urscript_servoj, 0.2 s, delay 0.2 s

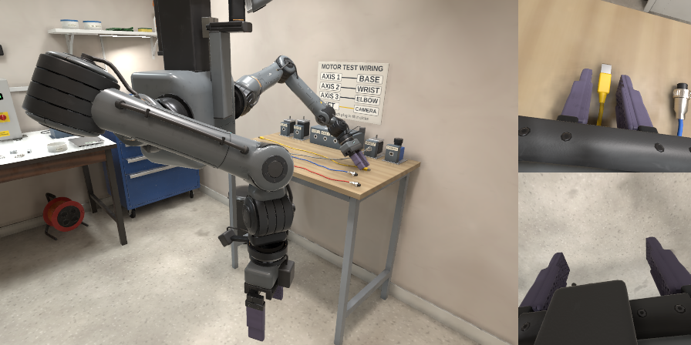R joints -39 118 24 116 -64 11 133, 402 -418 41, 0 0 -100, 0 -100 0, 94. L joints -23 111 -23 96 6 17 -86, 502 552 21, 65 -27 -71, -39 -92 0, 31. Torso joints 387. Base. Camera 560 -856 497, -34 87 -36, 93 37 0
servoj([-0.6860, 2.0508, 0.4161, 2.0180, -1.1210, 0.1926, 2.3198]) # right
rq_move(0) # right
servoj([-0.4034, 1.9393, -0.4089, 1.6780, 0.1054, 0.3031, -1.5023]) # left
rq_move(172) # left
set_torso([0.387])
set_base([0.000, 0.000, 0.0000])

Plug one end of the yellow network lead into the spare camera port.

servoj([-0.6857, 2.0505, 0.4157, 2.0173, -1.1212, 0.1927, 2.3189]) # right
servoj([-0.4184, 1.9292, -0.3968, 1.6727, 0.1064, 0.2994, -1.5113]) # left
rq_move(254) # left
set_base([0.000, 0.000, 0.0002])
